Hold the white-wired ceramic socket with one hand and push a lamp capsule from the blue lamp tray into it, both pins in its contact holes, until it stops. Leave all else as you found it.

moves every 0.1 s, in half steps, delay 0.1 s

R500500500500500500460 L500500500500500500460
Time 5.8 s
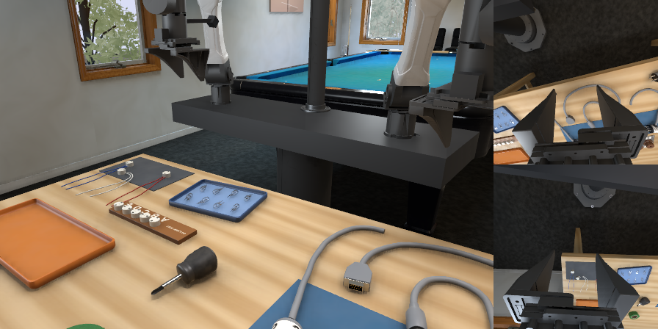C520 R465531500501600500574499432075 L582542381501600499574498433075

R498504487498508496460 L487500502497496500460
R492510469496522492463 L468500507496488502460
R485516453496534486500 L447502513493484502470
R472522440496546483500 L428502520495482503500
R463526432497552482500 L413510528497482500500
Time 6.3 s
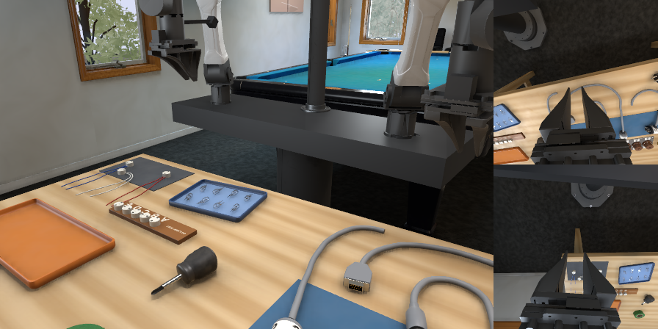C520 R464532498504600500568497427029 L578543382501600499576499435020

R459526431496554480500 L405520535500480500500
R459526431496556480500 L398524534500480500500
R457526430496556480500 L392518529497478500500
R457526430498556480500 L388512523496478502500
R457526427498556480500 L388512523497478503500
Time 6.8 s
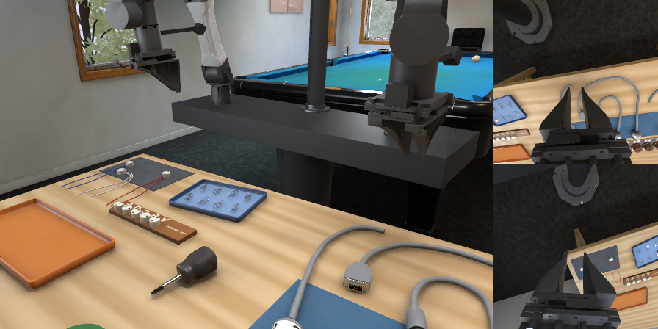C520 R456537488513599497542492410029 L560546388500600499580499440020

R457528427498558480500 L388514523500478503500
R459528431498558477500 L390516522500478503500
R458528433498558477500 L393518530503478500500
R456528431498558477500 L400516541507478498500
R455528430500558479500 L402516545508478496500
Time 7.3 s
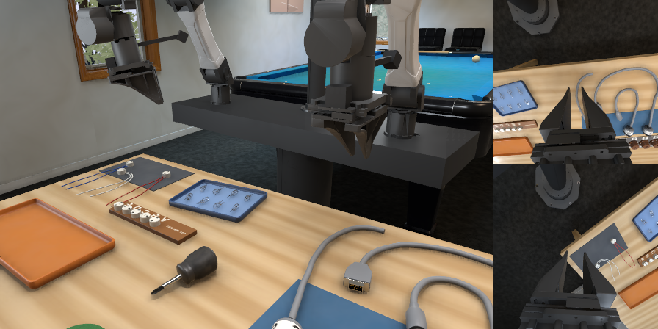C520 R448542477521597492511490401029 L541548393499600499584500446020

R453528429500558479500 L402516545510478495500
R455526430500558479500 L398518542507478495500
R455526430498558477500 L397520541507480495500
R453526431498558477500 L397520541507480495500
R450526432498558477500 L400520541507480495500
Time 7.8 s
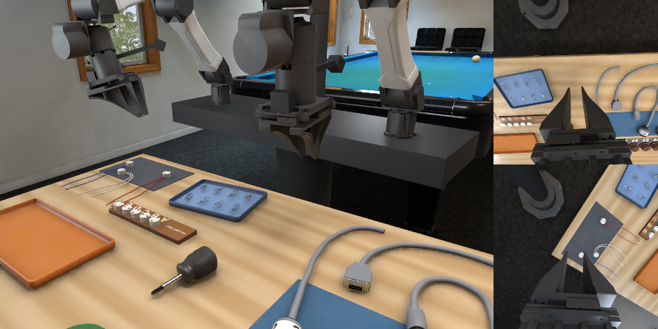C520 R439547467527595485479491403029 L522550400500600501588501452020

R449528430500560479500 L401520539504480495500
R446528431500560479500 L404524536504482495500
R446530431498558480500 L408530532501484498500
R445530429496556480500 L416538525500488500500
R447540436497550482500 L432552521
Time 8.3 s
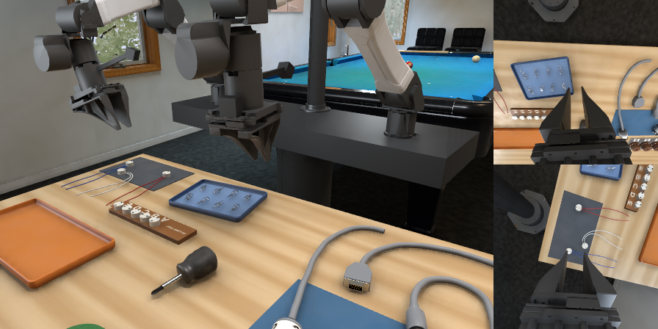C520 R430551457530592476449494414029 L503553406499600500591501458020

R455556448497542482500 L453568515501492498500
R467572464500532484500 L470574511
R481582482502522486500 L482572506501494498500
R494580492503514490500 L492564506503496497500
R502574501503508490500 L498556506
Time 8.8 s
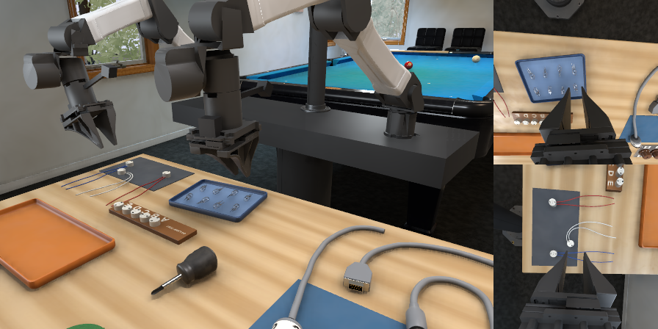C520 R424561450531590469433498426029 L496562408499600500592501460020

R505560504 L499546507504498495500
R502544501501504493500
R501526498 L500524506
R500514497500502497500 L502516504501500496500
R501510498 L503512503500500497500
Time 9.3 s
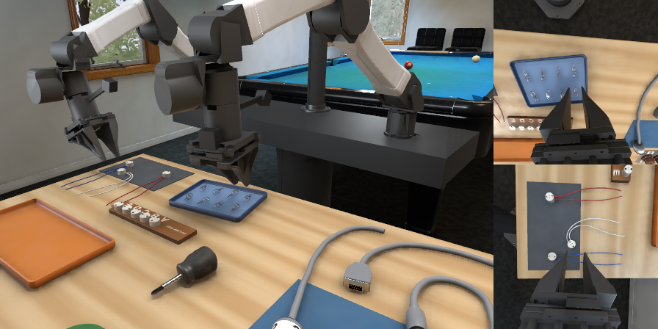C520 R424566450532590470432500427029 L496565408498600501592502462020

R503508500 L504510501
R503508500501500498500
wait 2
R512508492497500495500 L495504503500494503500
R524508484495500493500 L488502508501488508500
R531516482495500490500 L487508510501486511500
R537524484495500490500 L489512509500486513500
R534528487 L488508505496488515500
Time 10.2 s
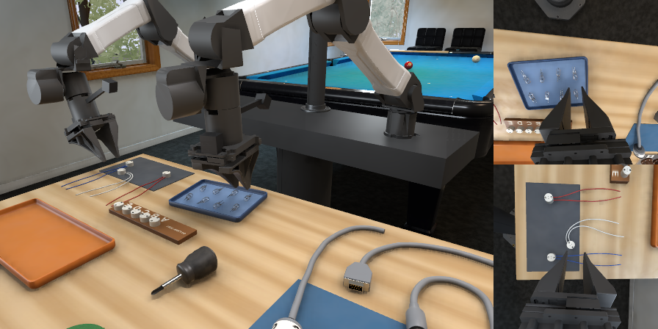C520 R426566449533589469432500427029 L496567409499600502593501463020

R526532491 L486504501
R516528493 L486500501
R510522495495502496500 L489500501
L490496502
R507508495497502497500
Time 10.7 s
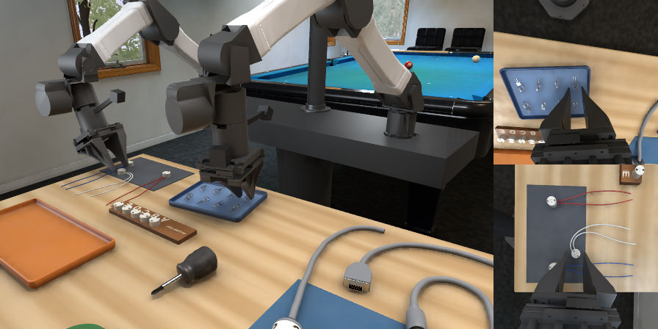C520 R430571449535588469432502426029 L497572411498600502594503467020

R504502493 L487486497
R501498493 L487486494496498507500
R500498494498500499500 L491488495
R500500497 L495488496497500503500
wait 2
R497504500502500504500 L498486493496500499500
R493506502503500505500 L499484489494500498500
R494504500 L496486489496500499500
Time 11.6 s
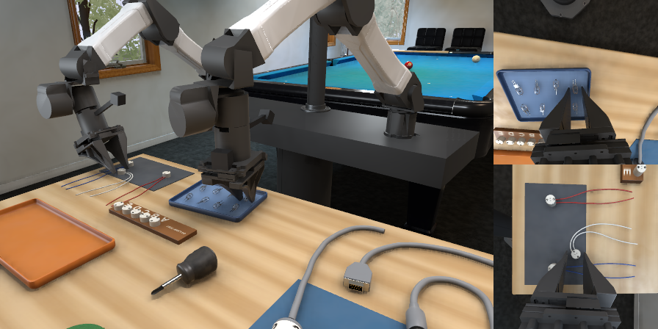C520 R430572449535588469432501427029 L498574411497600501594503467020

R498502499502500501500 L491492492497500503500
R500500497 L491496495
R500498497
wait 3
L494504500500500503500
L495508503502500504500
L499506502502500501500
L506504502
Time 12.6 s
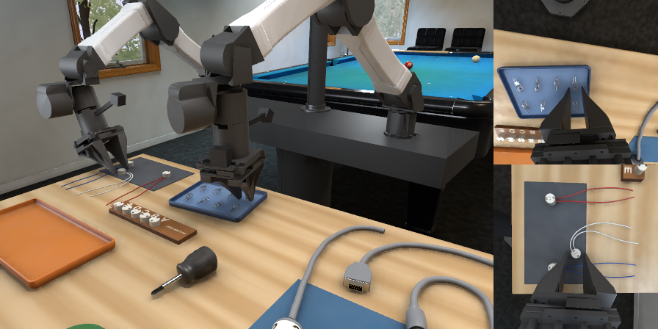C520 R430573449535589470432501427029 L497573410496600500594503467020

L507504504501500498500
hold
hold
hold
R500498497500500500471
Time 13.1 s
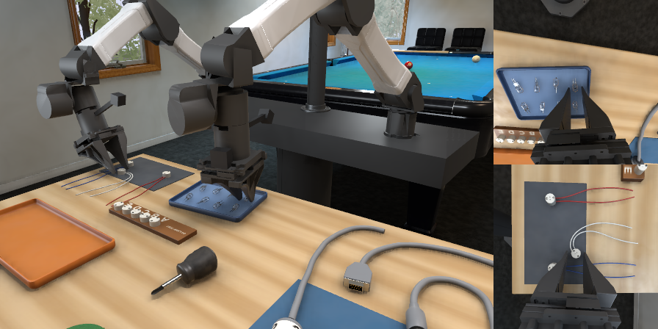C520 R430573449535589470432501427029 L497573410497600500594503467020

hold
hold
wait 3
L502500501500500500494
hold
L502500501500500500495
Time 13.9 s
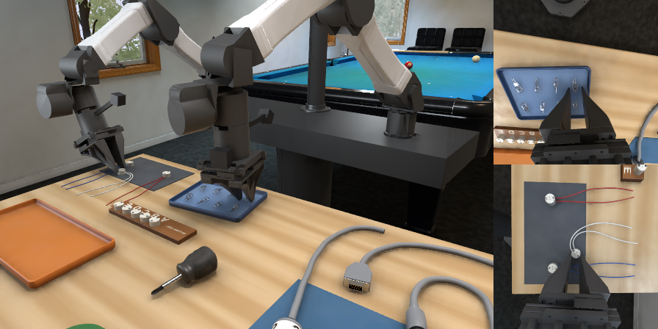C520 R430572449535589469432501427015 L498573410497600500594503467014

hold
L502500501500500500497
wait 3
L503500500500500500497
hold
hold
R498482496 L498464499500502503500
R498464493497500500500 L493430496498504506500
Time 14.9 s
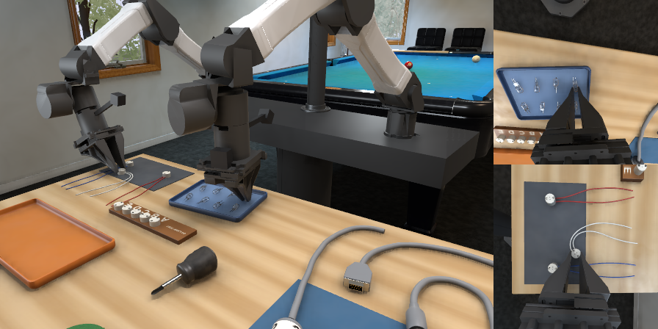C520 R430572449535589469432501427015 L498573410497600500595503467007

R501454493496500499500 L472406499493512518500
R504448493495500496500 L448392503484520531500
R505446497492500494500 L432392516479530543500
R505442497491498492500 L420406532476536547500
R507454498492498488500 L422430549476542547500
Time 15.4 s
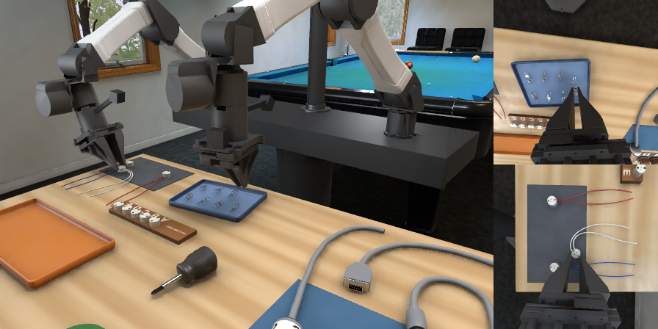C520 R430571450536589470432503427015 L494564410490599496592508463007

R508466499495498485500 L426450553477542546500
R507468498493500484500 L427460549477542546500
R507472498493500481500 L425456542476540547500
R509478502493500481500 L421448538473540550500
R509478502493500481500 L417440539472542552500
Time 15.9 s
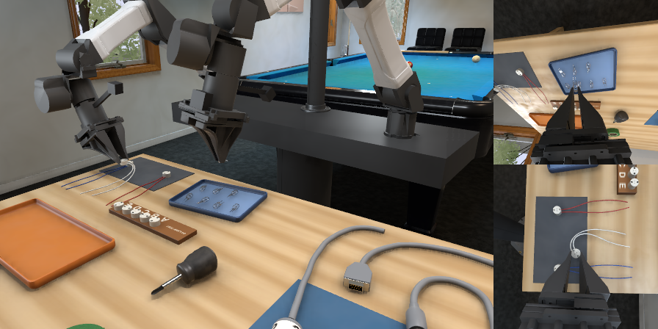C520 R431567450541586469432506427015 L484556421467594491578522442007

R509482502494500482500 L417436542472542552500
R509484502496500480500 L418434544473542553500
R509482502494500482500 L420436545474542552500
R507484504494500482500 L421436546474542552500
R509490505496500480500 L421438546473542550500
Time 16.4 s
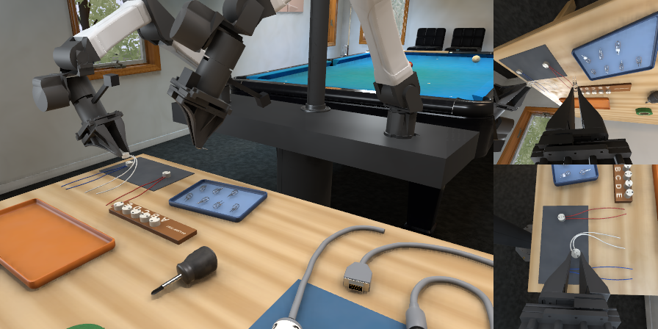C520 R432563450548581466433509427015 L473550429443582489557529423007

R508492506497500482500 L425438549473542550500
R507492504497500482500 L428436551473542550500
R506494502496500483500 L431436554474542552500
R504496501496500483500 L431450554474542549500
R504498501497500485500 L432462552476542547500
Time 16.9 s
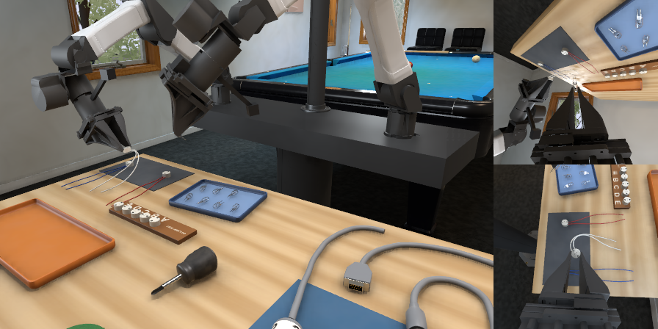C520 R433560451553577465433512426015 L462545438425565495532529410007

R504498501497502485500 L431462554476542547500
R504498501 L431460554476542547500
R504498501498502487500 L433464554477542546500
R504498501498500487500 L439478553477542543500
R503500503498500487500 L447502547479538537500
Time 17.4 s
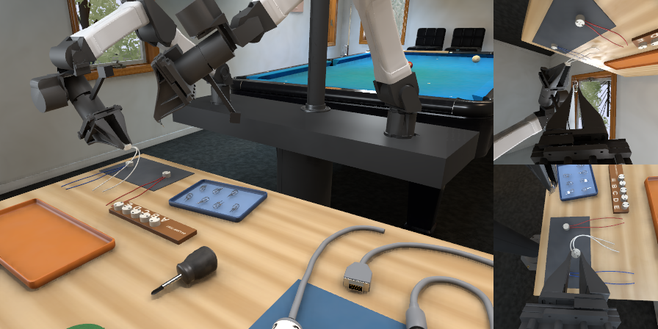C520 R434558450557574463434514426015 L452538447411545506505522403007

R503500503498500487500 L455520538481534531500
R500500503 L459522523482528527500
R500502503499502489500 L461514509484524525500
L465508504488518521500
R500504500 L469506503490514518500
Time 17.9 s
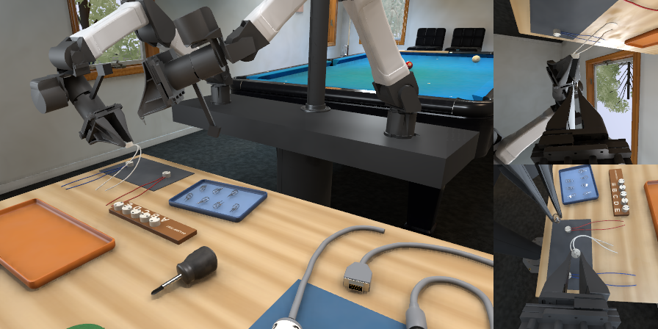C520 R435557451559572463434516426015 L444538452406530518485511402007

L475502502
hold
R500504500 L486492501496506507500
R500504500498500496500 L490490502498504506500
hold
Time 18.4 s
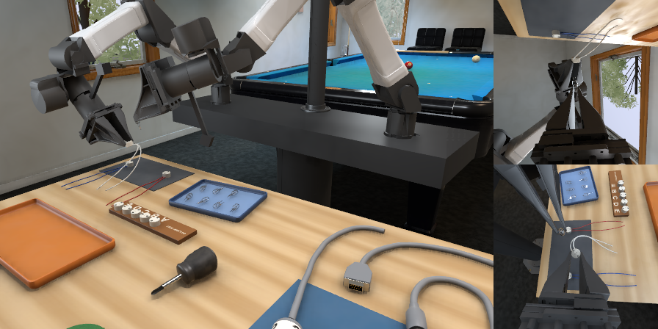C520 R435557451560571463434516426015 L442540452406526521480508402007

L493494502
R502504501
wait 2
L480502499496498505500
L467510498493496505500
L452512498492494506500
L442516498491494508500
L445520503
L455524504
